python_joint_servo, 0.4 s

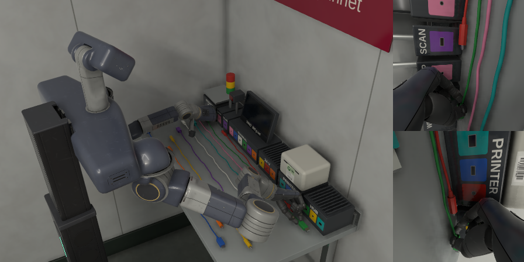R joints 43 69 -112 87 11 -81 52, 555 -310 13, 5 -71 -71, 100 4 2, 0, tips 15 37 124, 16 59 126, 6 43 73, -10 40 66, -21 39 60. L joints 51 39 -59 72 8 -42 -28, 645 397 13, 34 62 -71, -89 45 -2, 0, tips 15 -38 124, 16 -58 126, 6 -44 74, -10 -40 66, -21 -39 59. Torso joints 570. Base. Camera -230 -988 1091, 41 71 -57, 85 -53 -5
right.servo_j([0.744, 1.208, -1.955, 1.525, 0.191, -1.412, 0.907])
right.gripper.move(0.000)
right.move_thumb(0.015, 0.037, 0.124)
right.move_index(0.016, 0.059, 0.126)
right.move_middle(0.006, 0.043, 0.073)
right.move_ring(-0.010, 0.040, 0.066)
right.move_little(-0.021, 0.039, 0.060)
left.servo_j([0.888, 0.681, -1.030, 1.258, 0.139, -0.725, -0.484])
left.gripper.move(0.000)
left.move_thumb(0.015, -0.038, 0.124)
left.move_index(0.016, -0.058, 0.126)
left.move_middle(0.006, -0.044, 0.074)
left.move_ring(-0.010, -0.040, 0.066)
left.move_little(-0.021, -0.039, 0.059)
torso.move(0.570)
base.move(0.000, 0.000, 0.000)

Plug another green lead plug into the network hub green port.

right.servo_j([0.742, 1.208, -1.954, 1.519, 0.197, -1.408, 0.904])
right.move_thumb(0.016, 0.042, 0.123)
right.move_index(0.017, 0.050, 0.124)
right.move_middle(0.006, 0.044, 0.073)
right.move_ring(-0.010, 0.040, 0.065)
right.move_little(-0.021, 0.039, 0.059)
left.servo_j([0.886, 0.682, -1.030, 1.252, 0.141, -0.728, -0.483])
left.move_thumb(0.015, -0.044, 0.123)
left.move_index(0.017, -0.047, 0.124)
left.move_middle(0.006, -0.044, 0.072)
left.move_ring(-0.010, -0.040, 0.064)
left.move_little(-0.021, -0.039, 0.058)
